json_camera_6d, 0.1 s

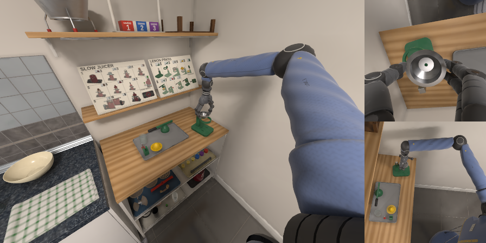R 182 -63 1012, 3 79 61, -91 28 -32, 79, tips 0 -54 176, 15 47 178, -15 48 178. Base. Camera 1591, 0 -81 -58
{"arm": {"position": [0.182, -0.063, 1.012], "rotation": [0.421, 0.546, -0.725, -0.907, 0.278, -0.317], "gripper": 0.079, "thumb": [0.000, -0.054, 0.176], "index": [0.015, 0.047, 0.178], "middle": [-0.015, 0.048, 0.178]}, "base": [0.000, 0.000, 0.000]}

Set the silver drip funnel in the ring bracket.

{"arm": {"position": [0.192, -0.058, 1.021], "rotation": [0.426, 0.546, -0.721, -0.904, 0.286, -0.317], "gripper": 0.065, "thumb": [0.000, -0.046, 0.176], "index": [0.015, 0.040, 0.177], "middle": [-0.015, 0.042, 0.177]}, "base": [0.000, 0.000, 0.000]}
